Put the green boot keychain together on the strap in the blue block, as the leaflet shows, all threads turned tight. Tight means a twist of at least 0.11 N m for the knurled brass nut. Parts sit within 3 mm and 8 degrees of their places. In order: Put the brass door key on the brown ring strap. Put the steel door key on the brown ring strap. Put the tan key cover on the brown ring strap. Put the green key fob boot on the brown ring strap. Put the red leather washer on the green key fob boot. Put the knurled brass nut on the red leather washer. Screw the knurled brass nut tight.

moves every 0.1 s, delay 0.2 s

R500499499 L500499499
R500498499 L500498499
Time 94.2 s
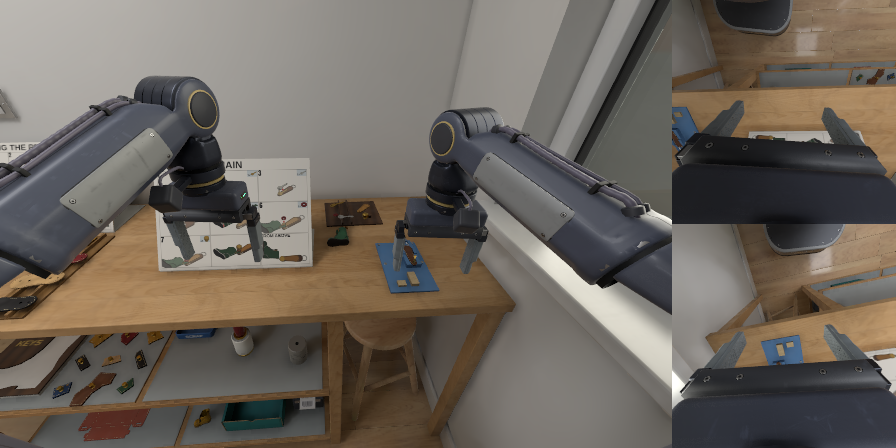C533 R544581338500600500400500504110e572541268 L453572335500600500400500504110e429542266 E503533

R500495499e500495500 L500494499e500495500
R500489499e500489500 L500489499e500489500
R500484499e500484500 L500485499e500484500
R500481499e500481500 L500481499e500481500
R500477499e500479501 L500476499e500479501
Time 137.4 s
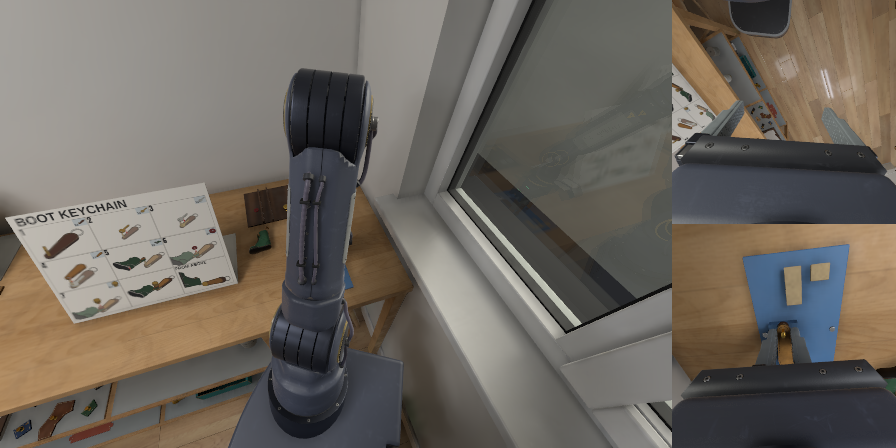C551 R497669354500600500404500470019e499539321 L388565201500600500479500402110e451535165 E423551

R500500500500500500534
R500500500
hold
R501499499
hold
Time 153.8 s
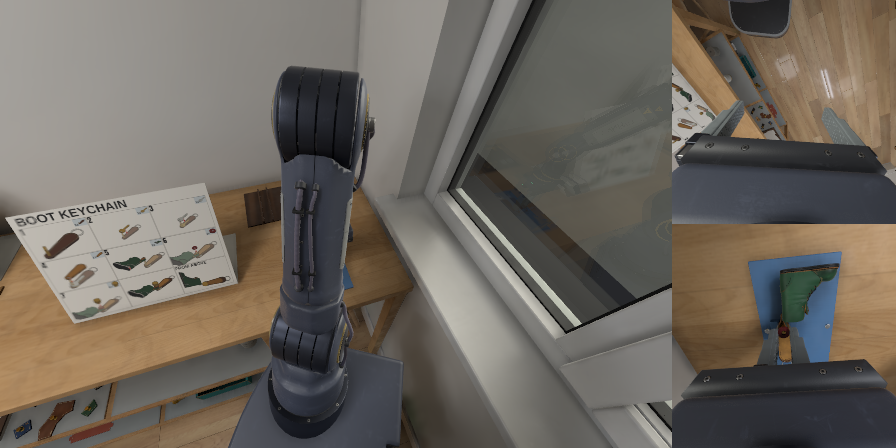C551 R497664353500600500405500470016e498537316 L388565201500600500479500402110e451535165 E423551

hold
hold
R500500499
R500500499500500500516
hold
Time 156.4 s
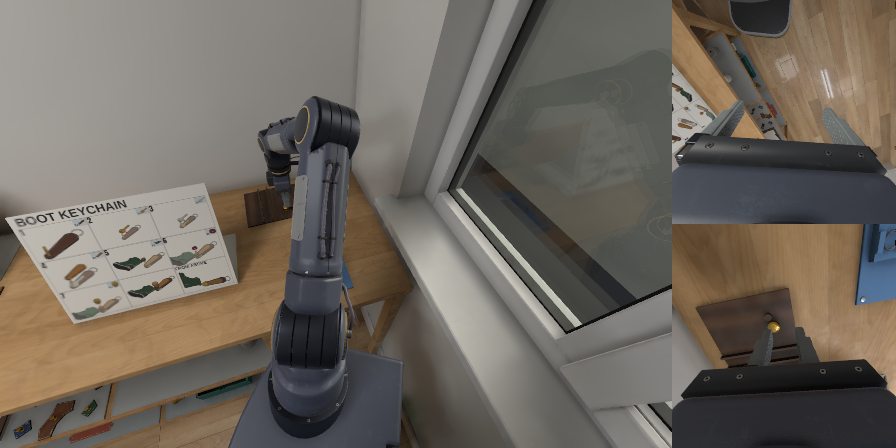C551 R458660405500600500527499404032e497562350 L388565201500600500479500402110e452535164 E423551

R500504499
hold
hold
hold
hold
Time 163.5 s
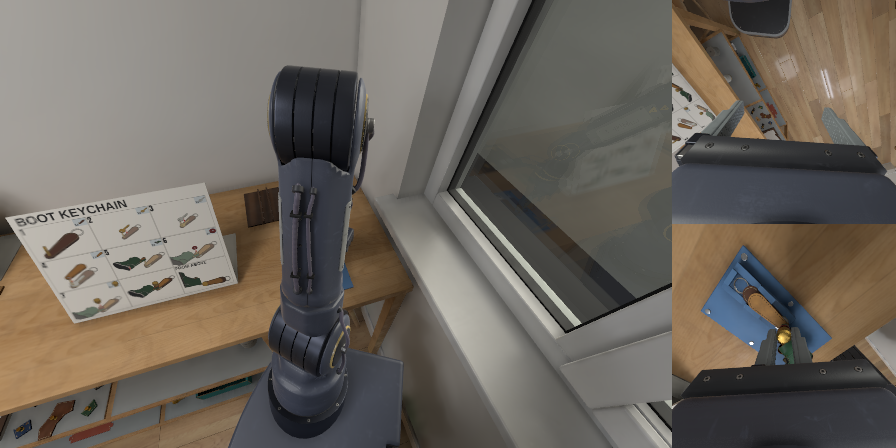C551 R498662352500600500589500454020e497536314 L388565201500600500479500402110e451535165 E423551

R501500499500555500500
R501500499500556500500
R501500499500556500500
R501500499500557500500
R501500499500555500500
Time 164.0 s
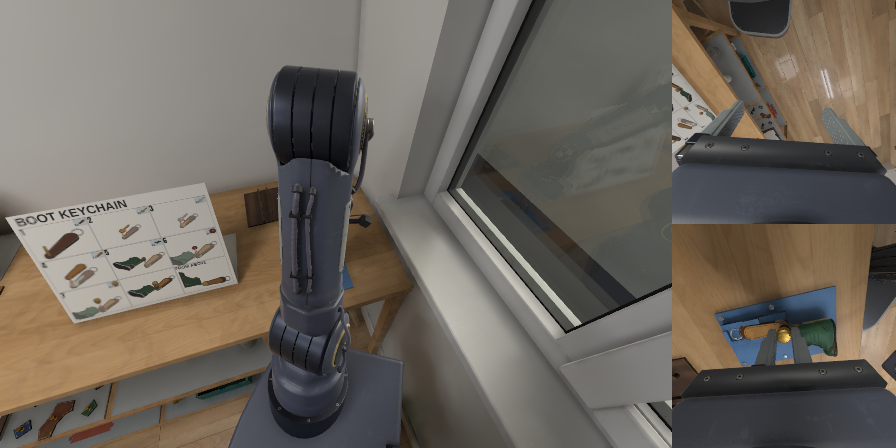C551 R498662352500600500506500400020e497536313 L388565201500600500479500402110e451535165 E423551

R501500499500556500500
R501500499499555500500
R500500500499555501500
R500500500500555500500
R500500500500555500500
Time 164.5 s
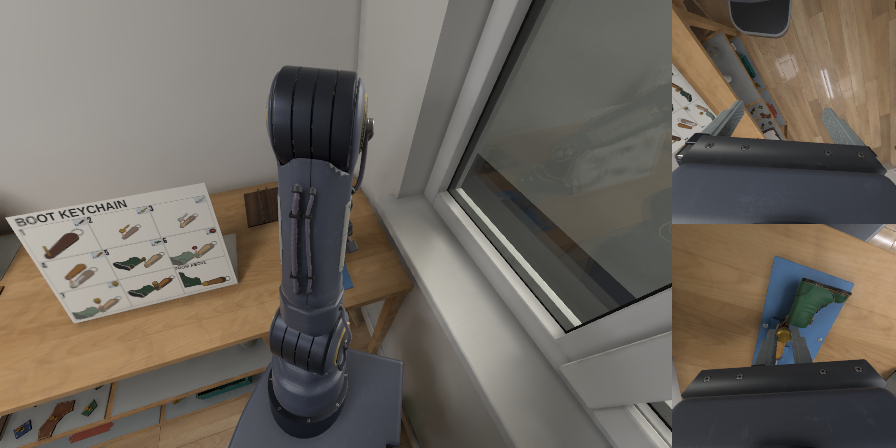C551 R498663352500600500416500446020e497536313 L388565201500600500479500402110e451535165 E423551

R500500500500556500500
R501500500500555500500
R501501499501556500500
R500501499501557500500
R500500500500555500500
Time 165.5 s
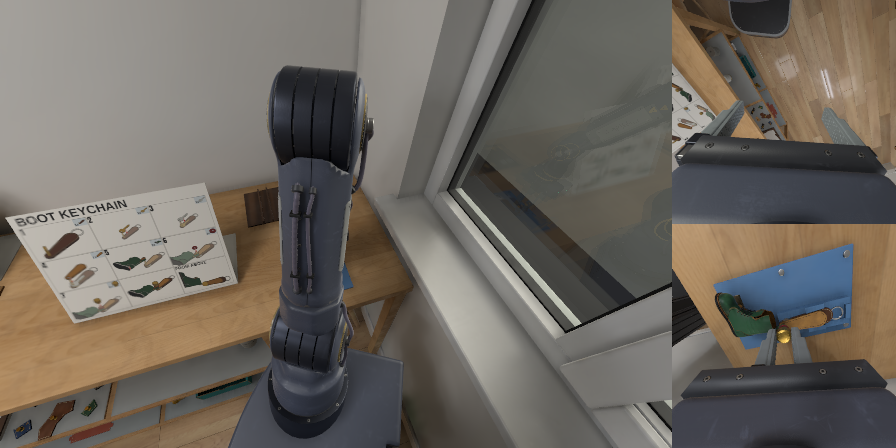C551 R498663352500600500496500600020e497536314 L388565201500600500479500402110e451535165 E423551

R501501500500555500500
R501501500500555500500
R501501500500553500500
R501501500500545500500
R501501500500533500500
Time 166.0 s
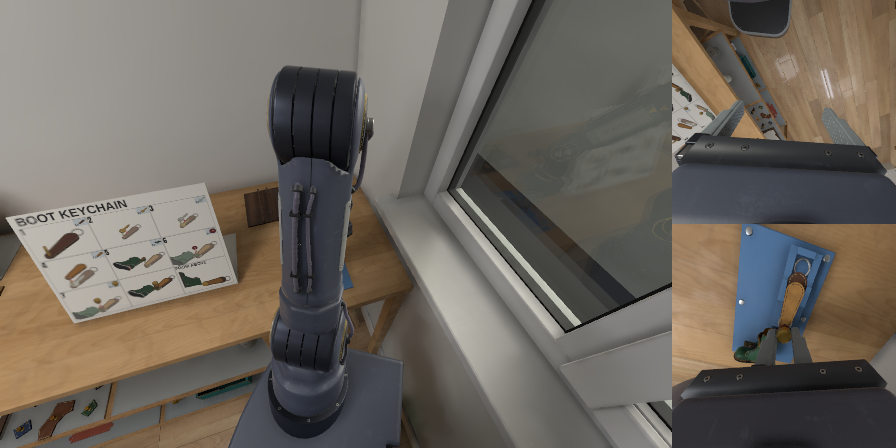C551 R498663352500600500584500554020e497536314 L388565201500600500479500402110e451535165 E423551

R501501500500518500500
hold
R501501500500501499500
hold
hold
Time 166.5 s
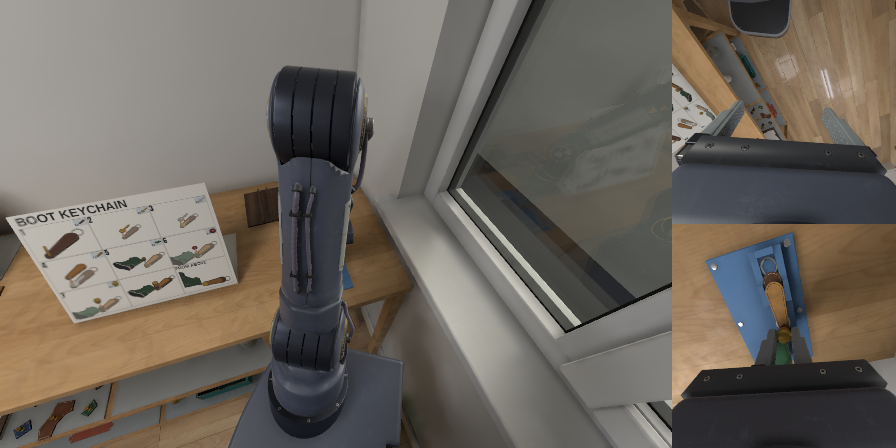C551 R498663352500600500599500515020e497536314 L388565201500600500479500402110e451535165 E423551

R501501499500500500510
hold
hold
R501501500500499500500
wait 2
R500499499500498500500
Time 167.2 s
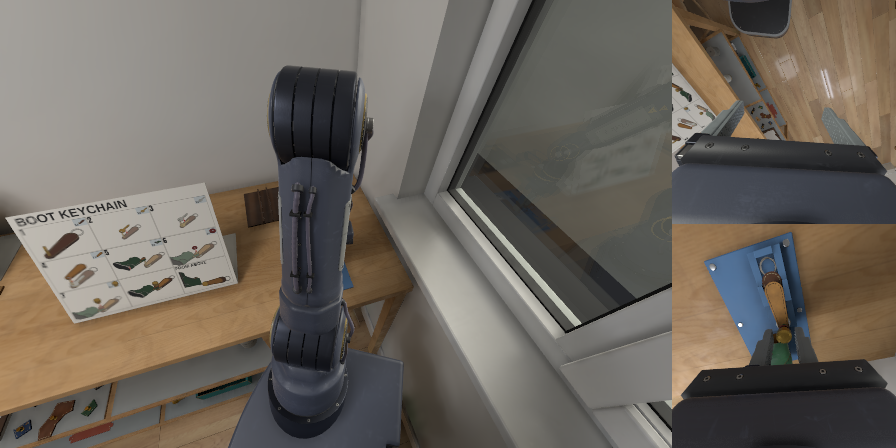C551 R498663352500600499599500514030e497536314 L388565201500600500479500402110e451535165 E423551

R500499499500487500500
R500499499500473500500
R501499499500460500500
R501499499500449500500
R501499500500445501500
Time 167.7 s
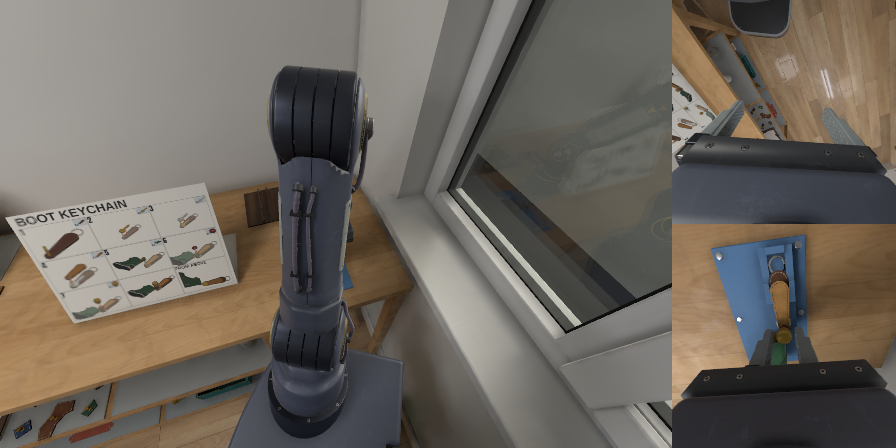C551 R498663352500600499594500534030e497536314 L388565201500600500479500402110e451535165 E423551

R500500500500445501500
R500500500500445500500
R501499499500443500500
R501499499500445500500
R501499499500444500500
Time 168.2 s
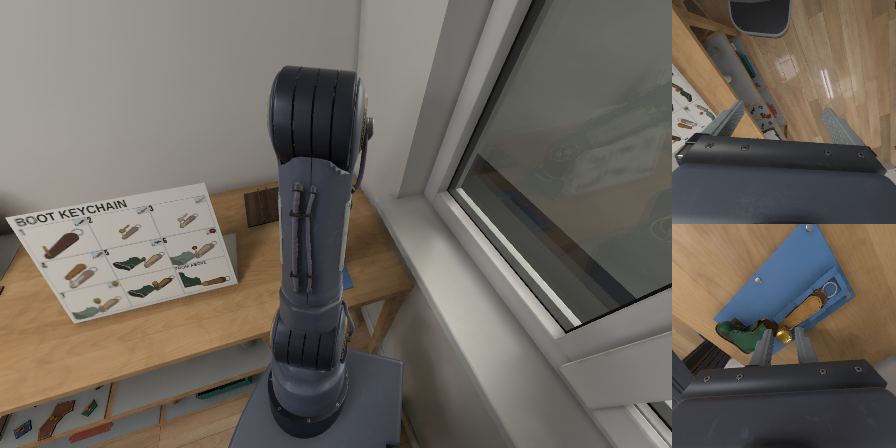C551 R498663352500600500521500598030e497536314 L388565201500600500479500402110e451535165 E423551

R500500500500443500500
R500500500500445500500
R501499499500444500500
R501499499500443500500
R501499500500445500500
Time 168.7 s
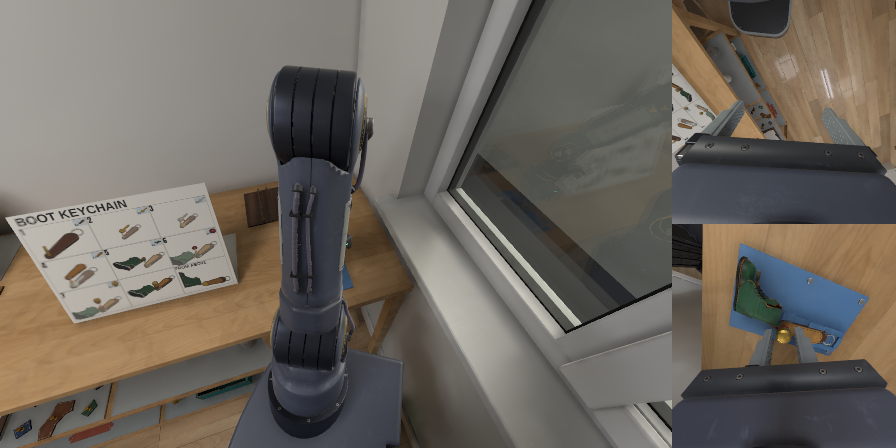C551 R498663352500600500426500567030e497536314 L388565201500600500479500402110e451535165 E423551

R501500500500445500500
R500500499500445500500
R500500499500444500500
R501499500500445500500
R501499500500444500500
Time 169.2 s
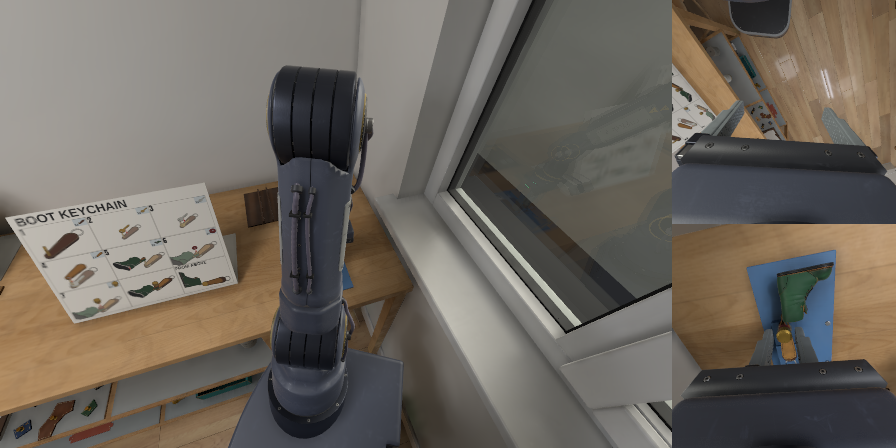C551 R498663352500600500406500467030e497536314 L388565201500600500479500402110e451535165 E423551

R501499499500443500500
R500500499500443500500
R500500499500443500500
R501500500500444500500
R501499500500445500500
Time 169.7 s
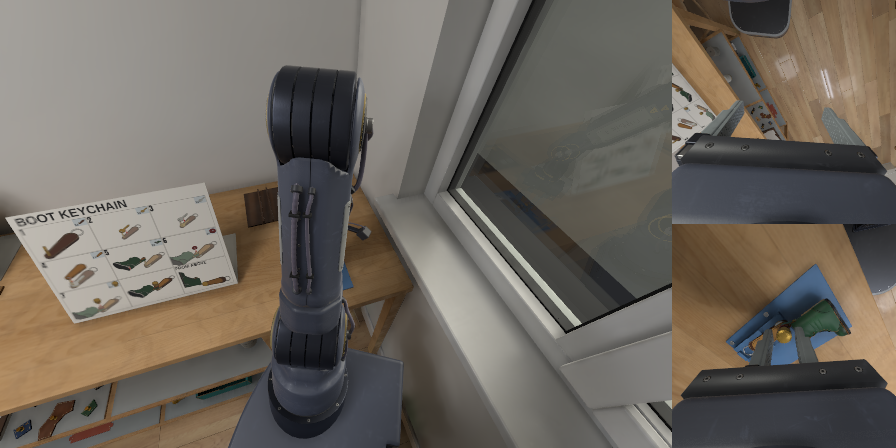C551 R498663352500600500482500402030e497536314 L388565201500600500479500402110e451535165 E423551

R501499499500445500500
R501499499500445500500
R500500499500446500500
R500500500501455500500
R501500500500467500500
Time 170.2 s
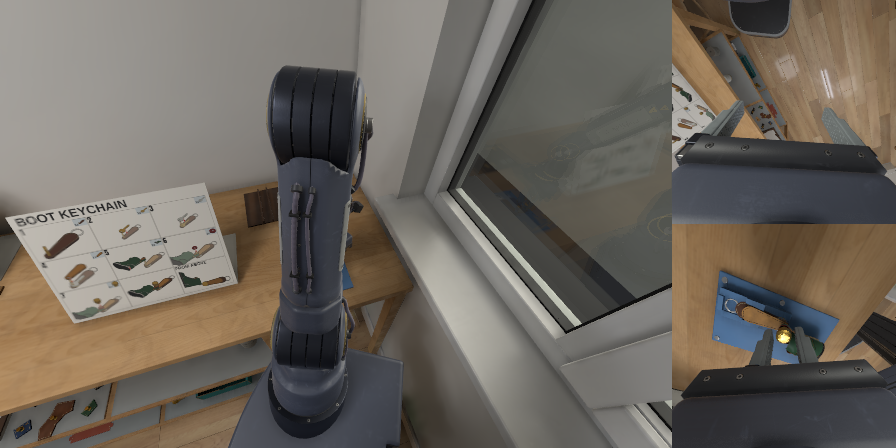C551 R498663352500600499577500436030e497536314 L388565201500600500479500402110e451535165 E423551

R501499499500481500500
hold
hold
hold
R500500500500501500470
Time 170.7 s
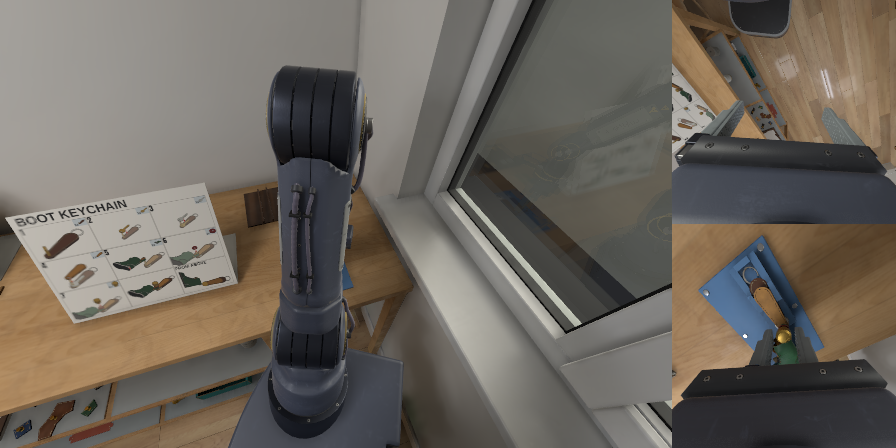C551 R498663352500600500599500484030e497536314 L388565201500600500479500402110e451535165 E423551

hold
hold
hold
hold
hold
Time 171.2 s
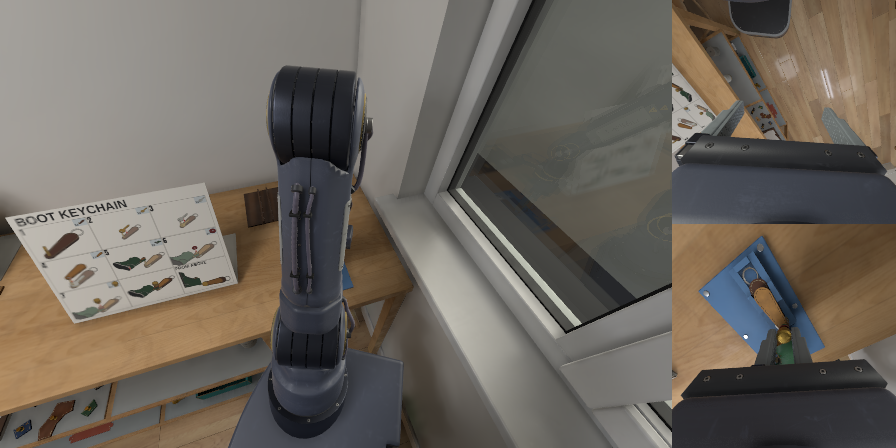C551 R498663352500600500598500483020e497536314 L388565201500600500479500402110e451535165 E423551

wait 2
R501499499500512500500
R501499499500527500500
R501500500500541500500
R501500500500550500500
R501500500500555500500
R501500500500555500500
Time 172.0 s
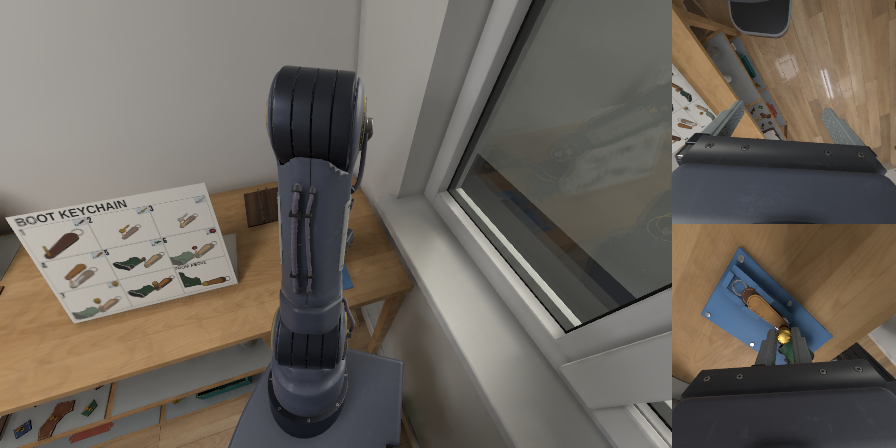C551 R498663352500600500586500449020e497536314 L388565201500600500479500402110e451535165 E423551

R501500499500557500500
R501500499500557500500
R501500499500555500500
R501500500500556500500
R501500500500556500500
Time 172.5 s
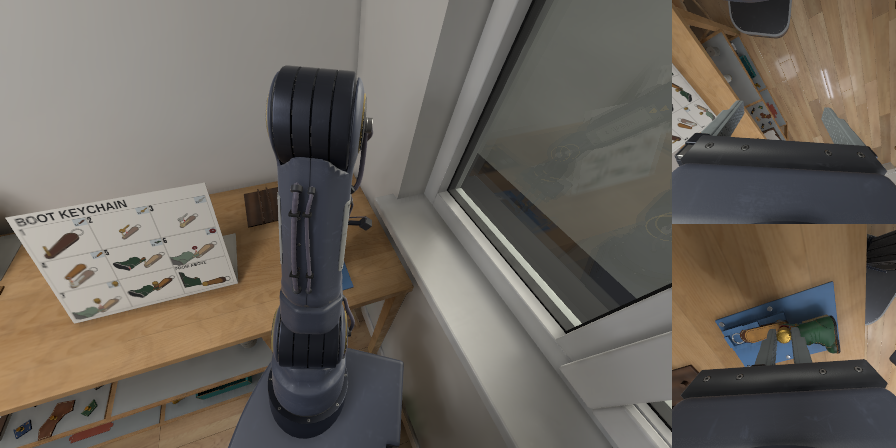C551 R498663352500600500498500400020e497536314 L388565201500600500479500402110e451535165 E423551

R501500499500556500500
R500500499500557500500
R500500499500555500500
R501500499500555500500
R501500499500555500500
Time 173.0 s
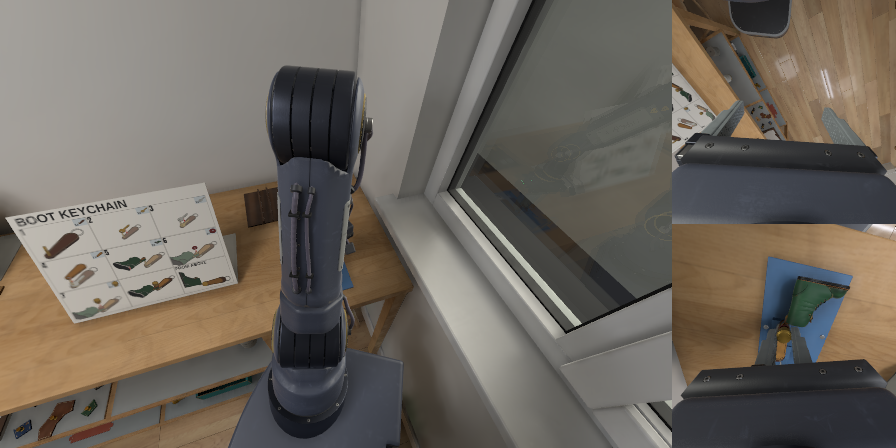C551 R498663352500600500411500454020e497536314 L388565201500600500479500402110e451535165 E423551

R501500500500556500500
R501500500500556500500
R501500499500555500500
R500500499500556500500
R500500499500556500500
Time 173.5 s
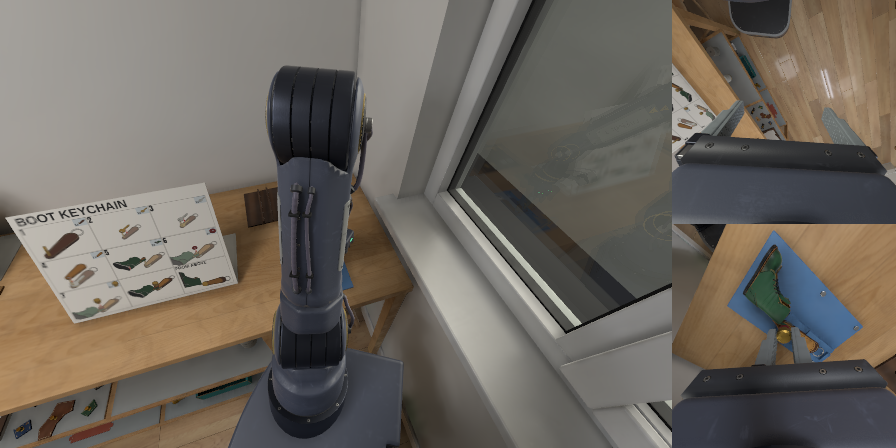C551 R498663352500600500416500554020e497536314 L388565201500600500479500402110e451535165 E423551

R501500499500555500500
R501500500500556500500
R501500500500556500500
R501500500500557500500
R500500500500556500500
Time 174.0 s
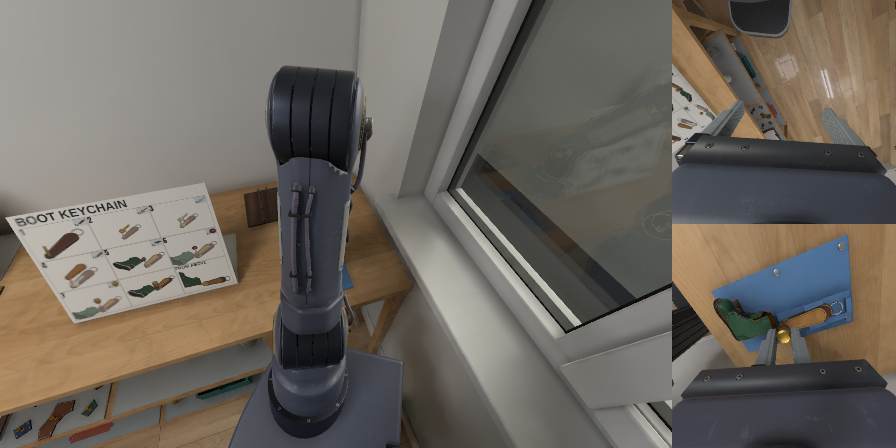C551 R498663352500600500505500600020e497536314 L388565201500600500479500402110e451535165 E423551

R500500500500556500500
R501500500500554500500
R501500500500545500500
R501500499500534500500
R500500499500518500500
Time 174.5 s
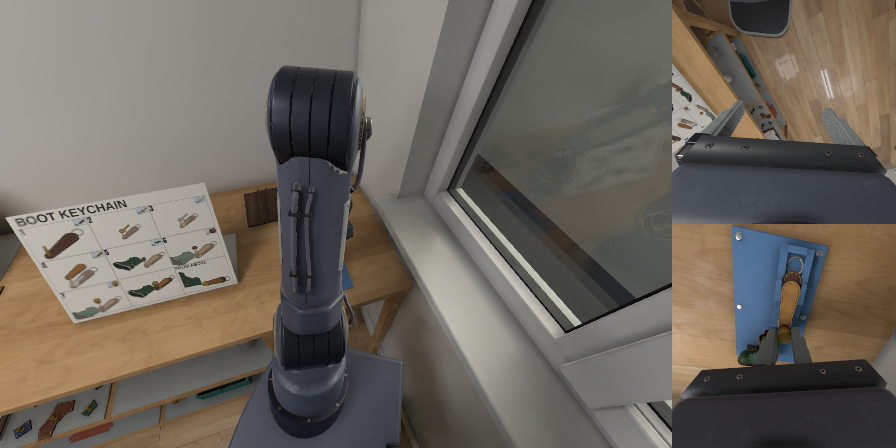C551 R498663352500600500590500545020e497536314 L388565201500600500479500402110e451535165 E423551

R500500499500505500500
R500500500500501500500
hold
hold
R501500499500500500510
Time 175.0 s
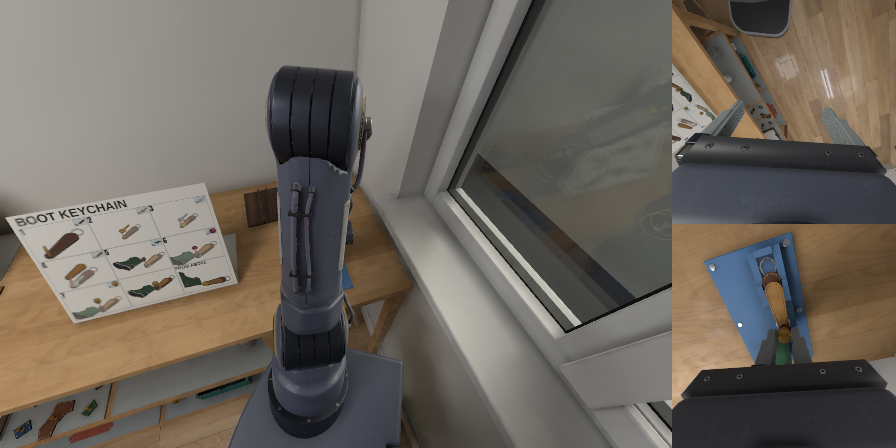C551 R498663352500600500599500514020e497536314 L388565201500600500479500402110e451535165 E423551

hold
hold
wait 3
R500500500500497500500
R500499500500487500500
R501499500500474500500
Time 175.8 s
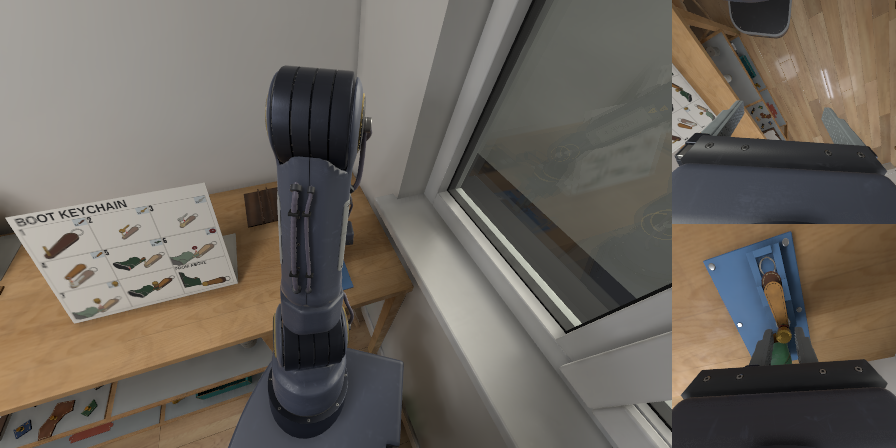C551 R498663352500600500599500514030e497536314 L388565201500600500479500402110e451535165 E423551

R501499500500460500500
R500500499500449500500
R500500499500445501500
R501499500500445501500
R501499500500444500500
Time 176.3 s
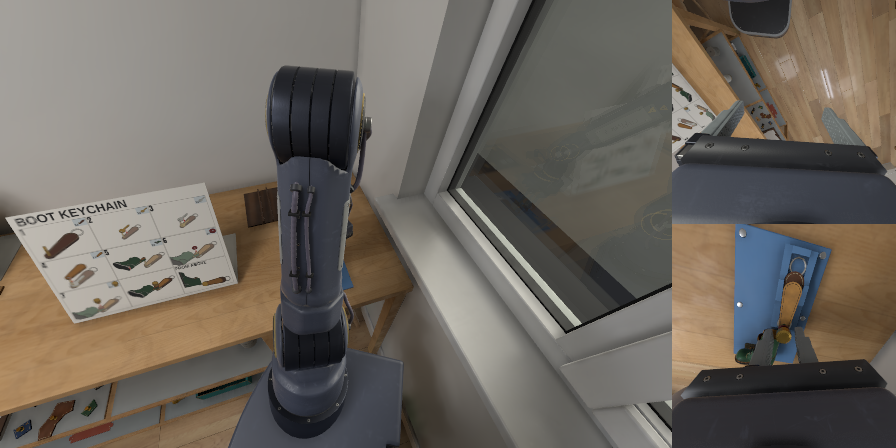C551 R498663352501600500575500566030e497536314 L388565201500600500479500402110e451535165 E423551

R500499499500444500500
R500500499500444500500
R501500500500443500500
R501499500500444500500
R500499500500445500500
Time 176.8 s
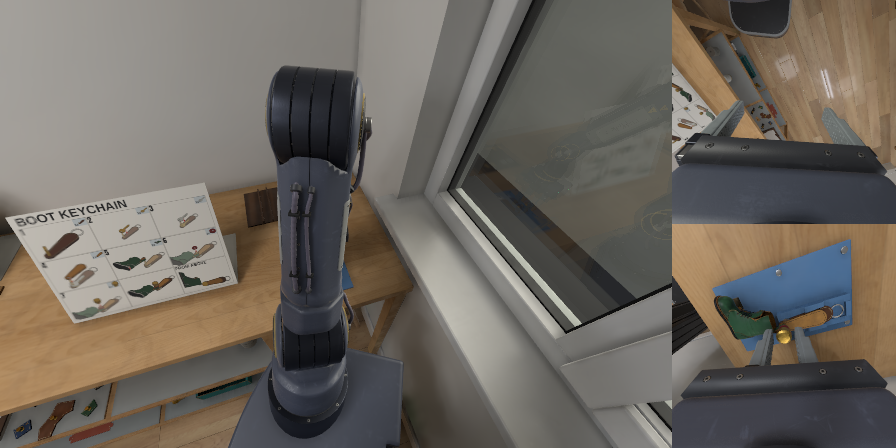C551 R498663352500600500480500598030e497536314 L388565201500600500479500402110e451535165 E423551

R500500499500445500500
R501500499500444500500
R501499499500444500500
R501499500500444500500
R500500500500443500500
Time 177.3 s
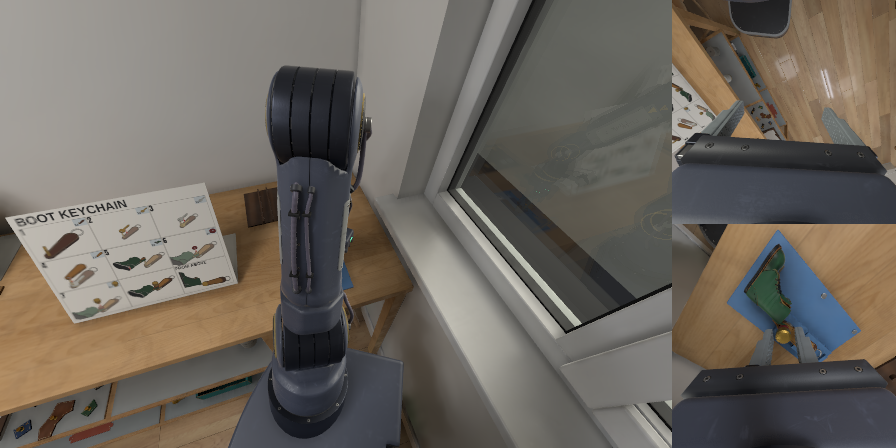C551 R498663352500600500405500531030e497536314 L388565201500600500479500402110e451535165 E423551

R500500500500444500500
R501499499500444500500
R501499499500444500500
R501500499500444500500
R500500500500445500500
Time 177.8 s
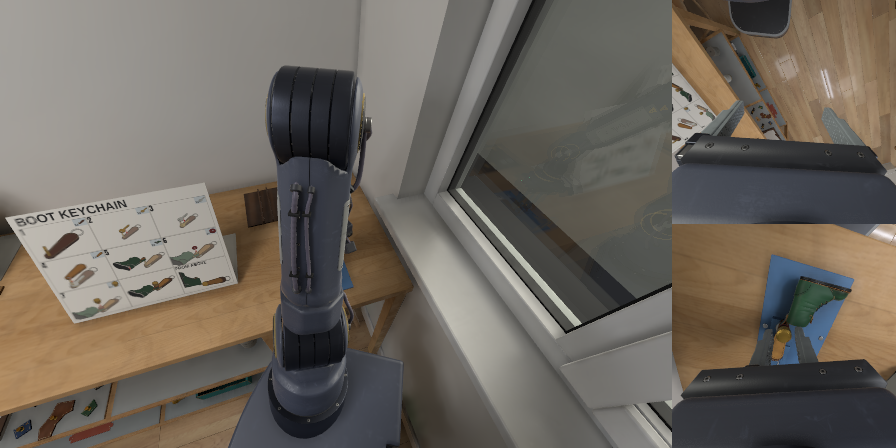C551 R498663352500600500427500432030e497536314 L388565201500600500479500402110e451535165 E423551

R500499500500445500500
R500499499501444500500
R501500499501444500500
R501500499500443500500
R501499500500444500500
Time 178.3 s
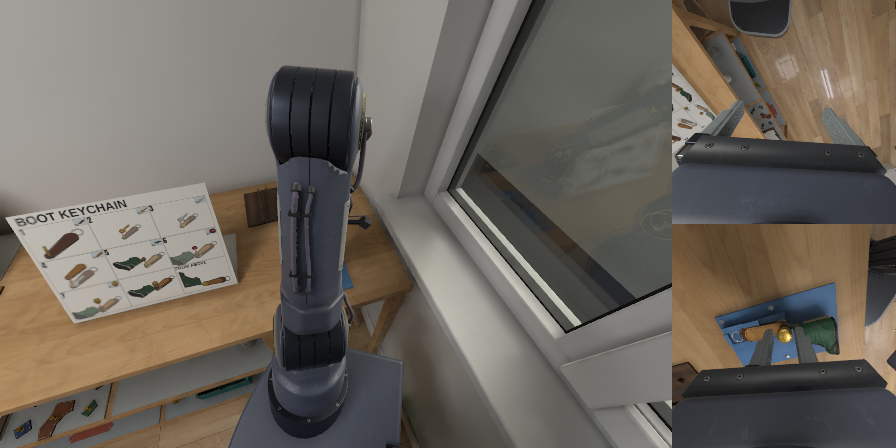C551 R498663352500600500522500402030e497536314 L388565201500600500479500402110e451535165 E423551

R500499500500446500500
R500500500500455500500
R501500499500467500500
R501499499500483500500
R501499499500494500500
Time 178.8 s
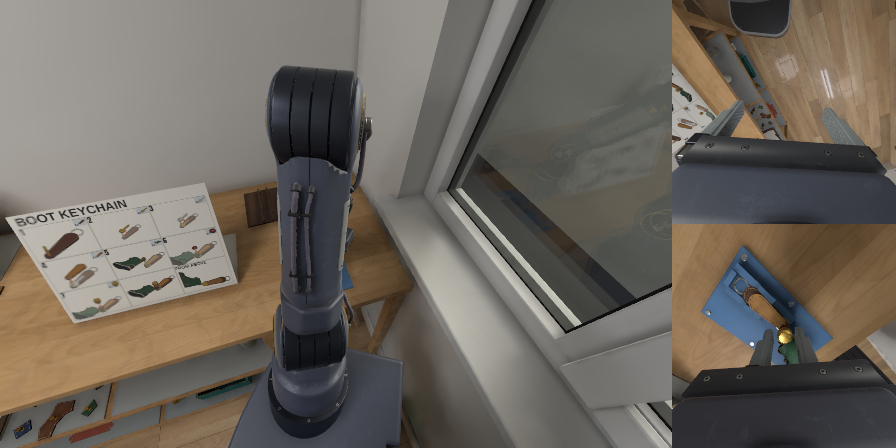C551 R498663352500600500594500467030e496536314 L388565201500600500479500402110e451535165 E423551

hold
hold
R500500500501501500470
hold
R500499499500500500500
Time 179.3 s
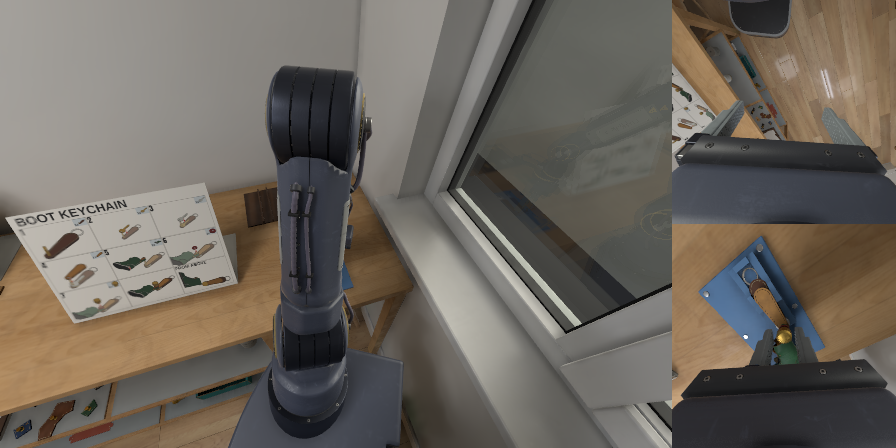C551 R498663352500600500598500482030e497536314 L388565201500600500479500402110e451535165 E423551

R501499499
hold
hold
hold
hold
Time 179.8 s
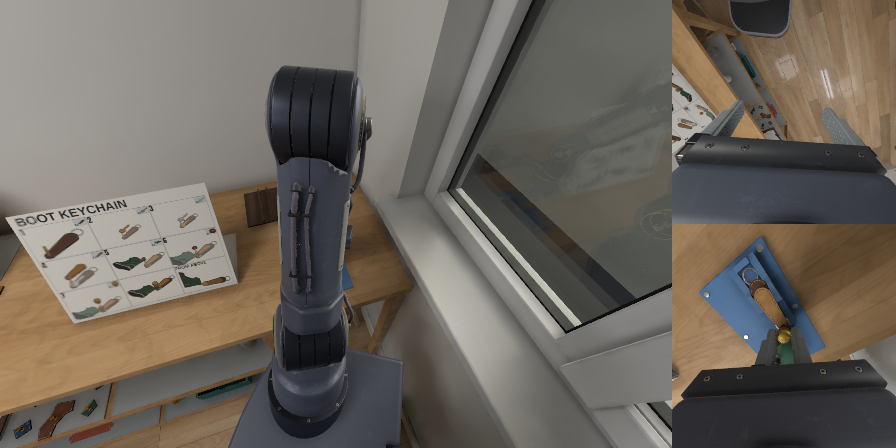C551 R498663352500600500598500482020e497536314 L388565201500600500479500402110e451535165 E423551

R501500500500513500500
R501500500500528500500
R501500500500541500500
R501500499500550500500
R501500499500554500500
R501500499500557500500
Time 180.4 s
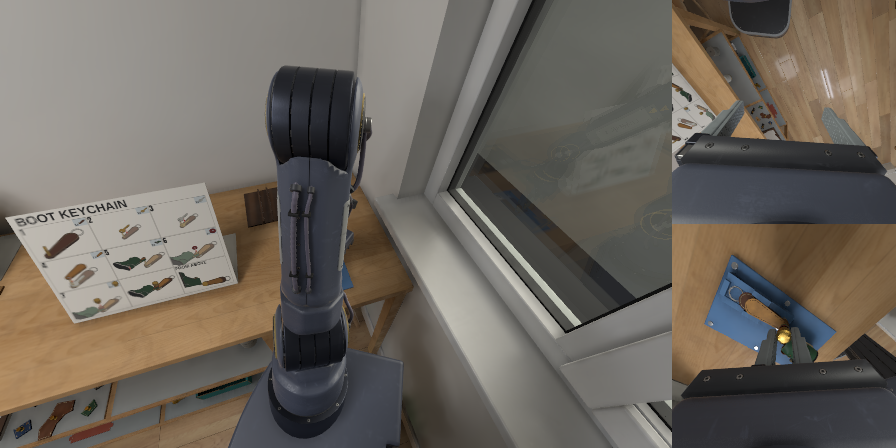C551 R498663352500600500579500439020e497536314 L388565201500600500479500402110e451535165 E423551

R501500499500557500500
R501500499500556500500
R501500499500556500500
R501500500500556500500
R500500500500557500500
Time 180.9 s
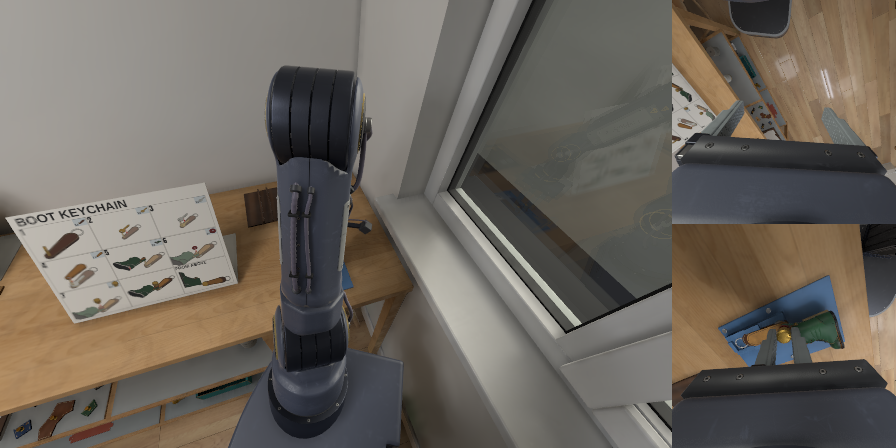C551 R498663352500600501486501401020e497536314 L388565201500600500479500402110e451535165 E423551

R500500500500556500500
R501500500500557500500
R501500499500556501500
R501500499500556500500
R500500499500555500500
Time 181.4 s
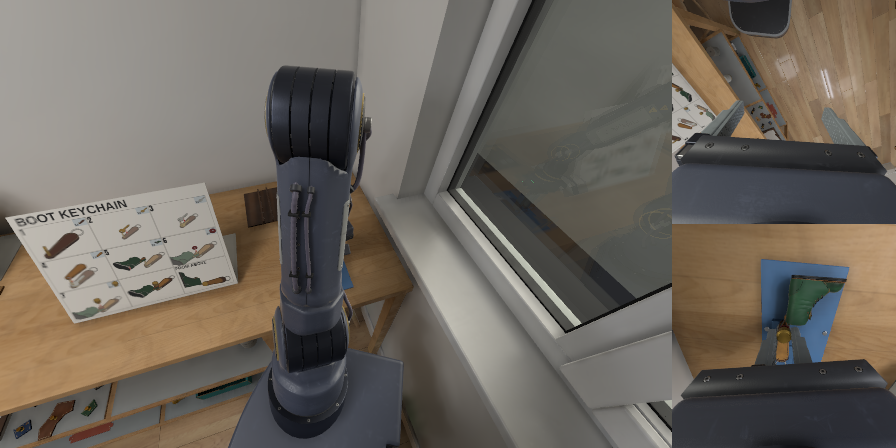C551 R498663352501600500406501465020e496536314 L388565201500600500479500402110e451535165 E423551

R500501499500556500500
R500501499500557500500
R501500499500556500500
R501500500500556501500
R501501500500557501500
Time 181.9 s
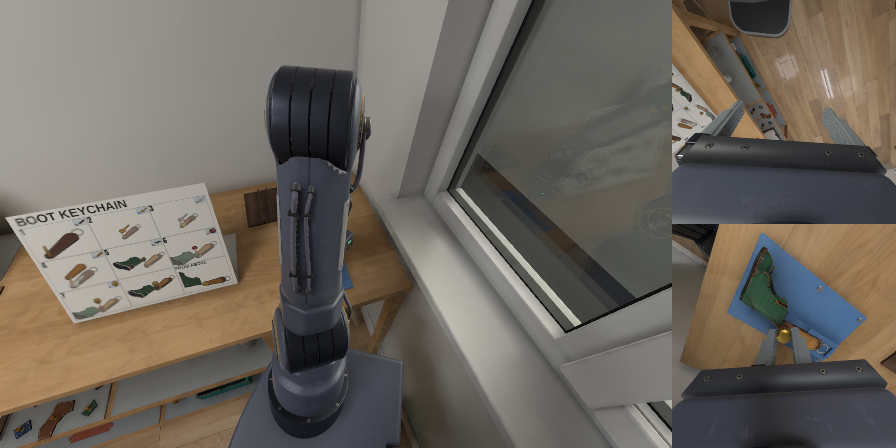C551 R498663352501600500423501564020e496536314 L388565201500600500479500402110e451535165 E423551

R500501500500556500500
R500501500500556500500
R500501500500556500500
R500501499500555500500
R500501499500555500500
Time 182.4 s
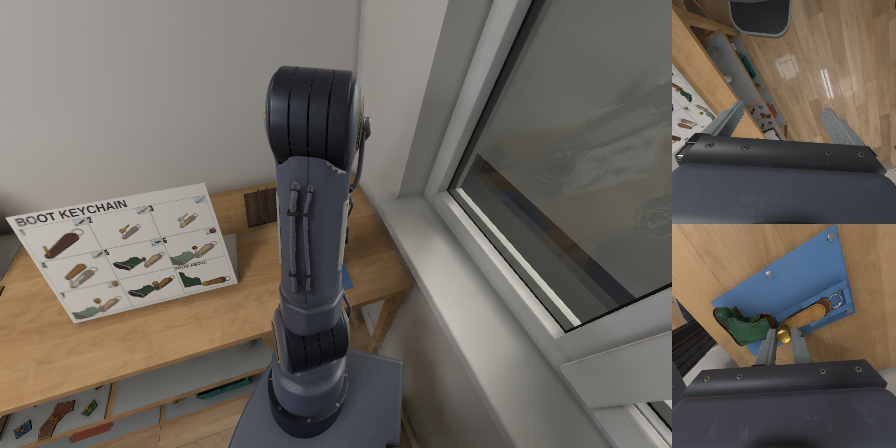C551 R498663352500600500519500598020e496536315 L388565201500600500479500402110e451535165 E423551

R500501500500557500500
R500501500500554500500
R500501500500545500500
R500501500500534500500
R500501500500518500500
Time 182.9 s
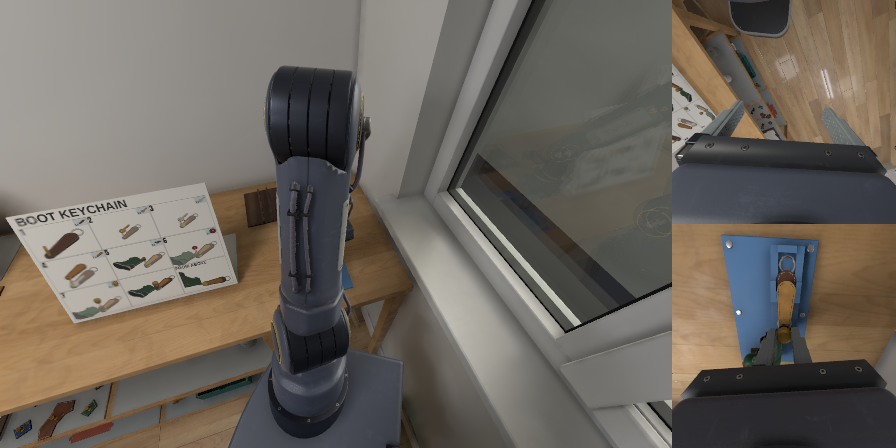C551 R498663352500600500594500535020e496536314 L388565201500600500479500402110e451535165 E423551

R501501500500505500500
hold
R501501500500500500500
R500501499500500500510
hold
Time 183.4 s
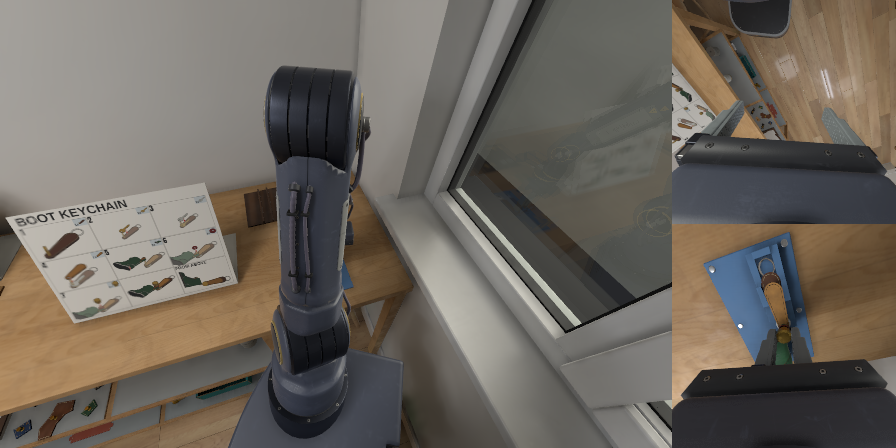C551 R498663352500600500599500512020e496536314 L388565201500600500479500402110e451535165 E423551

hold
R501500500
R501499500500497500500
R501499500500487500500
R500499499500474500500
